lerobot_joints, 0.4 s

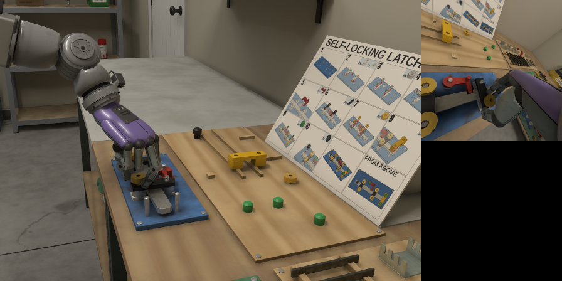R joints -66 73 43 -35 -54 66, 355 501 45, -1 -2 -100, 96 28 -1, 30, tips 15 25 122, 24 69 123, 6 70 123, -8 31 78, -18 32 70. Torso joints 705. Base. Camera 920 86 376, -64 68 -35, 72 69 3
{"j1.pos": -65.9, "j2.pos": 73.3, "j3.pos": 43.0, "j4.pos": -34.7, "j5.pos": -53.7, "j6.pos": 65.8, "grip.pos": 32, "thumb_x.pos": 15.2, "thumb_y.pos": 25.0, "thumb_z.pos": 122.1, "index_x.pos": 24.0, "index_y.pos": 69.4, "index_z.pos": 122.7, "middle_x.pos": 6.5, "middle_y.pos": 69.8, "middle_z.pos": 123.0, "ring_x.pos": -8.3, "ring_y.pos": 31.4, "ring_z.pos": 77.8, "little_x.pos": -18.3, "little_y.pos": 32.2, "little_z.pos": 70.1, "t1.pos": 704.7, "forward.pos": 0.0, "left.pos": 0.0, "turn_left.pos": 0.0}

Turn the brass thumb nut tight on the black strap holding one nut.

{"j1.pos": -55.9, "j2.pos": 72.5, "j3.pos": 20.4, "j4.pos": 6.3, "j5.pos": -36.2, "j6.pos": -9.7, "grip.pos": 31, "thumb_x.pos": 15.0, "thumb_y.pos": 25.2, "thumb_z.pos": 122.1, "index_x.pos": 24.0, "index_y.pos": 69.1, "index_z.pos": 122.7, "middle_x.pos": 6.4, "middle_y.pos": 69.6, "middle_z.pos": 123.0, "ring_x.pos": -8.3, "ring_y.pos": 31.0, "ring_z.pos": 77.3, "little_x.pos": -18.0, "little_y.pos": 32.3, "little_z.pos": 69.9, "t1.pos": 704.7, "forward.pos": 0.1, "left.pos": 0.0, "turn_left.pos": 0.0}
